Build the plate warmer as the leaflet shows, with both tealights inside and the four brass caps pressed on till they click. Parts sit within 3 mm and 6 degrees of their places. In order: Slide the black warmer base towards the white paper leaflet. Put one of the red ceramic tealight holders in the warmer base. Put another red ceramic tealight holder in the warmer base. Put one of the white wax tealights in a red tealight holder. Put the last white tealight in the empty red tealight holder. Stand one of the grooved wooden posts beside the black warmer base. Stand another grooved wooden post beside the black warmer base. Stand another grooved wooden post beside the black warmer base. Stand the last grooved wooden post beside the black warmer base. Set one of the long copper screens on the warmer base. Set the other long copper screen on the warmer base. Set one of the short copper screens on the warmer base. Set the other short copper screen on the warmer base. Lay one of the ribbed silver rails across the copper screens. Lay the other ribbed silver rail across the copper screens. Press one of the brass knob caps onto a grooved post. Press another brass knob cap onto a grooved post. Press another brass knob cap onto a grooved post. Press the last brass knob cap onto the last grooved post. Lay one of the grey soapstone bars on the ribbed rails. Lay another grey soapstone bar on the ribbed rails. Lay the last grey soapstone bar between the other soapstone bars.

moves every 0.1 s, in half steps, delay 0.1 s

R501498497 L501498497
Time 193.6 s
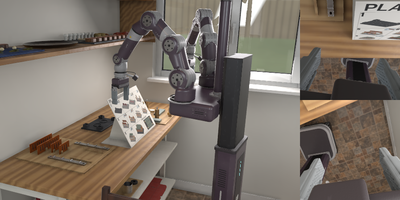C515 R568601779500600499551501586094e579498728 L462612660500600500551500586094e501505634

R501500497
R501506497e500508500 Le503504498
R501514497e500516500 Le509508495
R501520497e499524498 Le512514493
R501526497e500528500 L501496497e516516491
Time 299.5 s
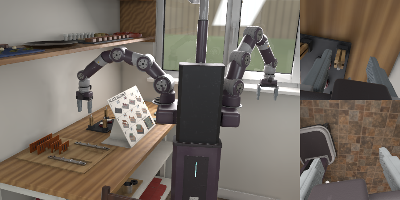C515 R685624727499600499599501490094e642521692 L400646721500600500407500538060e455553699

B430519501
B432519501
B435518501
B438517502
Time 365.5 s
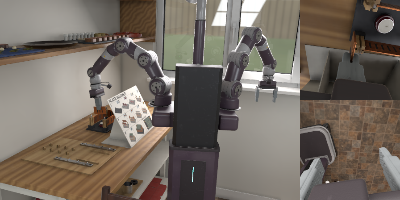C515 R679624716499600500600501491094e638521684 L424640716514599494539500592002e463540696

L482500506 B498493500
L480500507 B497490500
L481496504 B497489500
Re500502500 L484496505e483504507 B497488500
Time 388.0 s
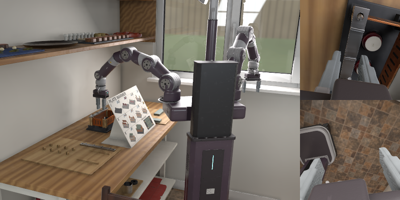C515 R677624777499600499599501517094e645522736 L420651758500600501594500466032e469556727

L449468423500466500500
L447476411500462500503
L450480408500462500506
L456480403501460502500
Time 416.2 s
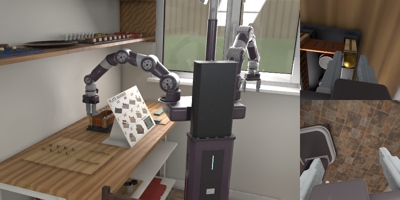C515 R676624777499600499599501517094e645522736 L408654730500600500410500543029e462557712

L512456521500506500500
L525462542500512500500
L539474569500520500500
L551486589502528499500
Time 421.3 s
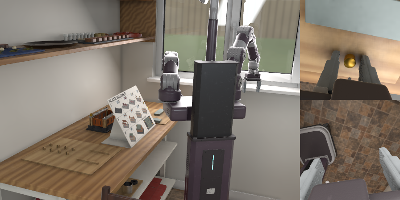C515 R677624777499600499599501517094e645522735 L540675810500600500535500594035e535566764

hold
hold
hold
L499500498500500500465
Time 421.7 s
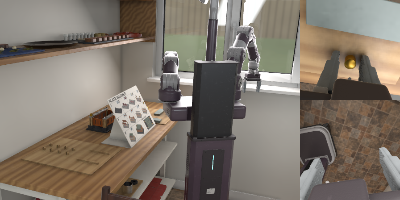C515 R677624777499600499599501517094e645522735 L539675810500600500535500594035e535566764

hold
hold
hold
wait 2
L497482497
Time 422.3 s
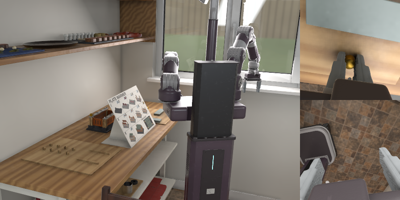C515 R677624777499600499599501517094e645522735 L539675810500600500535500594018e535566764

L491466499500502500500
L472452506500508500500
L449446513500514500500
L421450517500520500500
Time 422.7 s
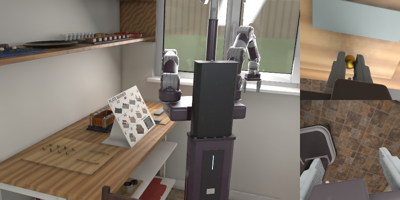C515 R677624777499600499599501517094e645522735 L537669811500600500538500593018e533562763

L402460523501524502500
L391472523499526503500
L388480520499528503500
L387484513500528500500
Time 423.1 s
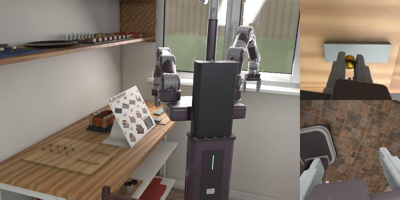C515 R677624777499600499599501517094e645522735 L518661815500600500552500585018e522559762

L386484510500528500500
L386484505501528502500
L387484501501528502500
L386484494503528503500
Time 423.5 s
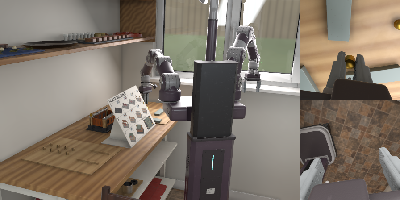C515 R677624777499600499599501517094e645522735 L495657818500600500569500573018e509562762

L385484486506530504500
L388484477507530506500
L391484467507528506500
L396482457504528505500
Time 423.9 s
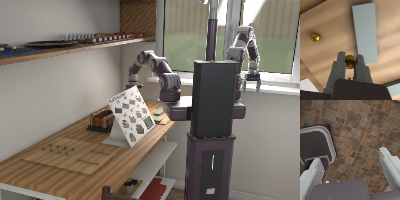C515 R677624777499600499599501517094e645522735 L468654814498600503584499554018e497564758

L401484444500528504500
L411484431497528503500
L420484419494528502500
L431482411493528498500
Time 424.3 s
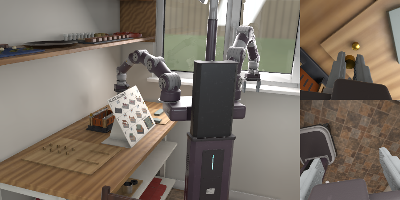C515 R677624777499600499599501517094e645522735 L448651802497600504593501535018e487562751

L441484403492528495500
L452484396492528497500
L460484391496528500500
L469482390498528501500
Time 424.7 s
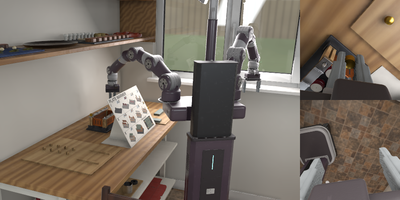C515 R677624777499600499599501517094e645522735 L437648785500600501598500518018e479557741

L476484387498528501500
L484484386498528501500
L490484386497530499500
L494484384497530499500
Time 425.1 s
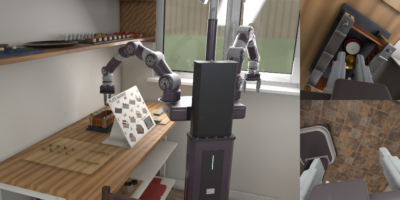C515 R677624777499600499599501517094e645522735 L431645759499600501600501495018e477547728

L499484385497528499500
L503486385498528501500
L508494388498528501500
L509508400499524498500
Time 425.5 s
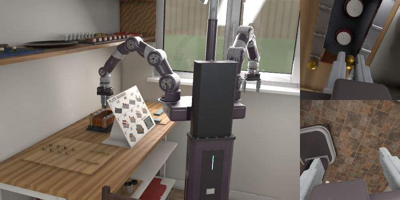C515 R676624777499600499599501517094e645522736 L430642735499600501596501474018e477539715

L510520419499520498500
L507528450498512501500
L503530475498506501500
L503520492
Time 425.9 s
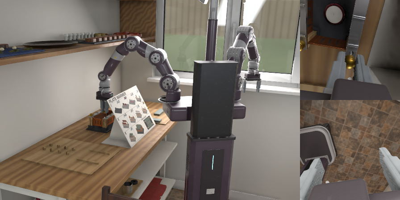C515 R677624777499600499599501517094e645522736 L431647721500600501593501462018e476538707

hold
hold
hold
hold
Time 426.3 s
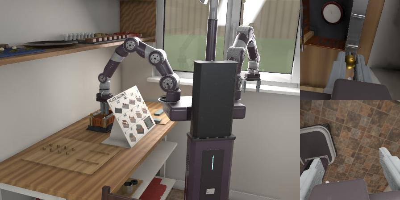C515 R677624777499600499599501517094e645522736 L432649720500600500592500462018e475539707

hold
L502498499
hold
hold
L502500499
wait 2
L501502497
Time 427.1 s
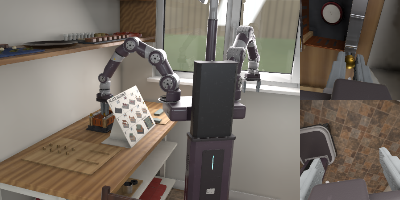C515 R677624777499600499599501517094e645522736 L432649720500600500592500462018e475540707

L499506498
L499510498
L499510498
L501510497
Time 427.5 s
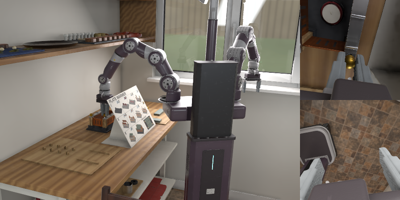C515 R677624777499600499599501517094e645522736 L432651720500600500592500462018e474540707

L502510499
L502508499
hold
hold
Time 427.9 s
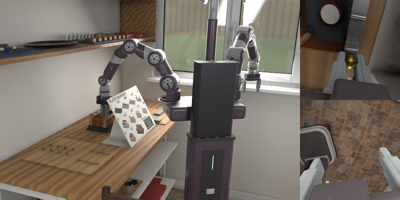C515 R677624777499600499599501517094e645522736 L432653720500600500592500462018e473542707

L501500497
L501508497
L500514500
L502518499
L502524499
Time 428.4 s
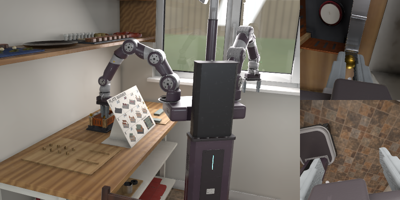C515 R677624777499600499599501517094e645522736 L432654720500600500592501462018e473543707

L502524499
L502520499
L502508499
L502496499
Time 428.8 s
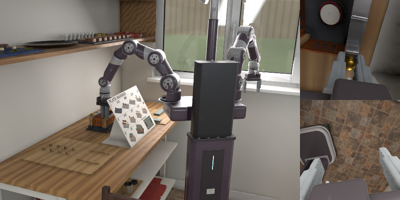C515 R677624777499600499599501517094e645522736 L431655720499600500592501462018e472543708

L502494499
hold
hold
hold
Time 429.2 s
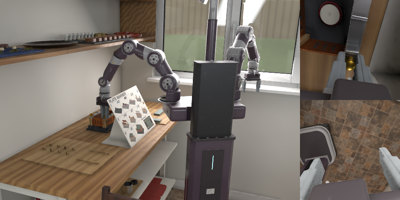C515 R676624777499600499599501517094e645522736 L431655720500600500592500462018e473543707

L502498499500500500511
hold
hold
L501498497
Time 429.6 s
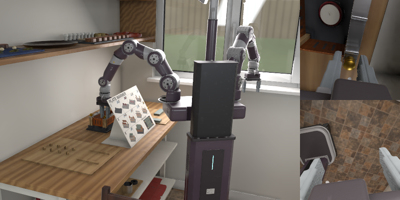C515 R676624777499600499599501517094e645522736 L432655720500600500592500462029e473543707

L501498497
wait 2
L502482499
L503466501
L508458514
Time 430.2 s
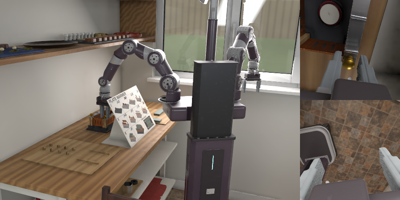C515 R676624777499600499599501517094e645522736 L432654720500600500592500462029e473542707

L514460531500500500503
L526468556500502500500
L535478579
L541486591
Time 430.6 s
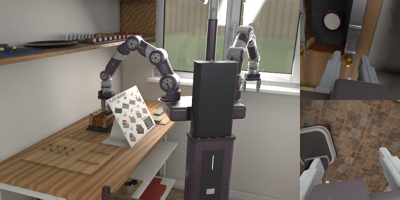C515 R677624777499600499599501517094e645522736 L435646727499600500592501461032e478537710

L543494595500502500504
L543500595
L543502595502502499500
L542500593
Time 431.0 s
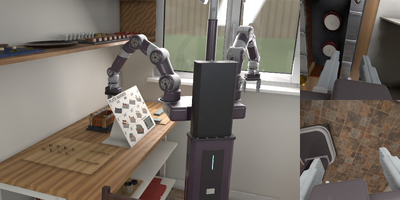C515 R677624777499600499599501517094e645522736 L443644746499600499592501460036e483537720

L539502586502502499500
L531502570
L523502549
L512500525
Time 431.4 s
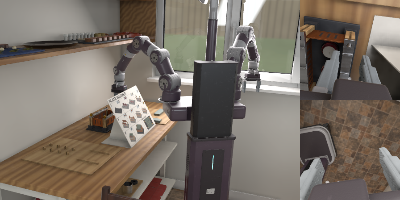C515 R677624778499600499599501517094e645522736 L451645764499600499591500459036e487539730

hold
hold
hold
hold
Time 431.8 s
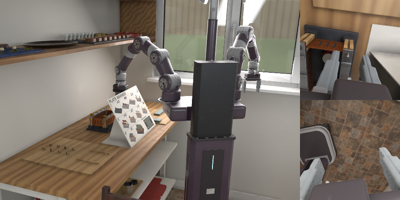C515 R677624777499600499599501517094e645522735 L452645767499600500591500459036e488540732

hold
B504498500
B514491500
B528483500
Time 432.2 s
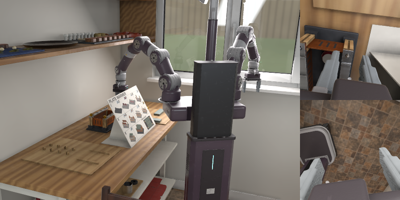C515 R677623778499600500599501517094e645522736 L453645768500600500591500459036e488540732

B539477501
B543475501
B540476500
L499498496 B530482500
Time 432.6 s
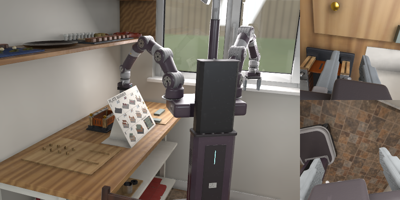C515 R683624794499600499599501517094e651522752 L459645783499600500591501459036e494540747

B515491500
hold
hold
hold
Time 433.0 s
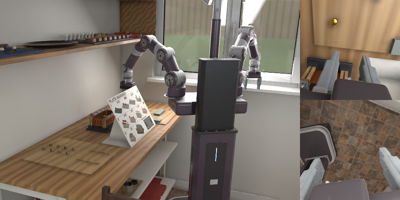C515 R686624802499600499599501517094e654521760 L462645792499600500591501459036e498540756

hold
hold
hold
hold
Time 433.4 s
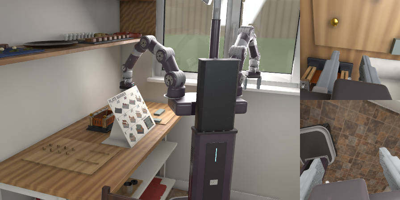C515 R686624802499600499599501517094e654522760 L462645792499600500591500459036e497540756

hold
hold
hold
L514504520
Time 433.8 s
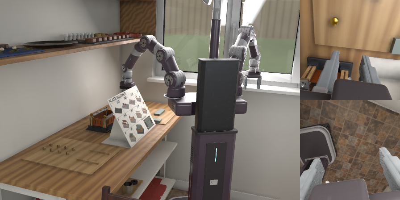C515 R686624802499600499599501517094e654522760 L462645792499600500591500459036e497540756

L530510540
L547516561500502500500
L555520577
L563524585
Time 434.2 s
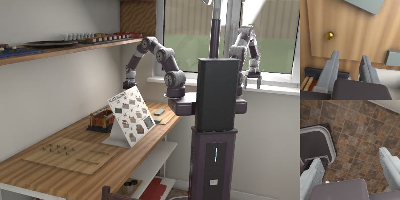C515 R686624802499600499599501517094e654522760 L469648801499600499591500458036e500542761

L563524587502502499500
L563524587
L563524587502502499500
L564524589502502499500
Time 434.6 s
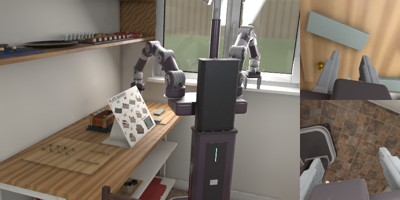C515 R686624802499600499599501517094e654522760 L482653820499600499590500457036e506550772

L564526589
L560528584502502499500
L552530574
L538530554
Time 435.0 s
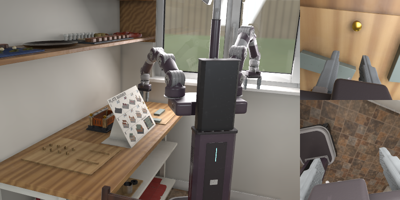C515 R686624802499600499599501517094e654522760 L493658836499600499590500456036e513562783

L523528532
L511518513
hold
L500498500
